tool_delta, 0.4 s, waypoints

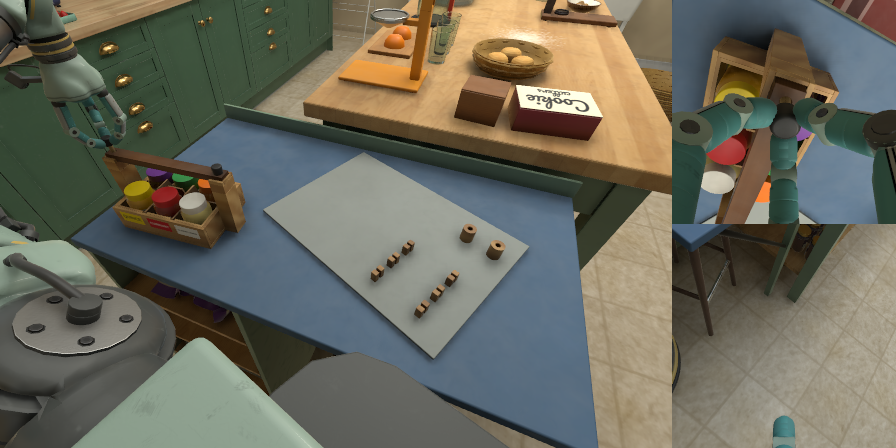R 508 322 -138, -2 56 82, 99 15 -8, 142, tips 0 -82 147, 71 41 147, -71 41 147. L -445 346 563, 1 100 1, -54 0 84, 12, tips 0 15 146, 12 -6 146, -11 -7 145. Base. Head 38 46. Camera 521, 0 72 69, 100 0 0

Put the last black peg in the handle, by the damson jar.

R500500500m500500500 L499500503501501500523t500467476i463524462m536523462 B500500500
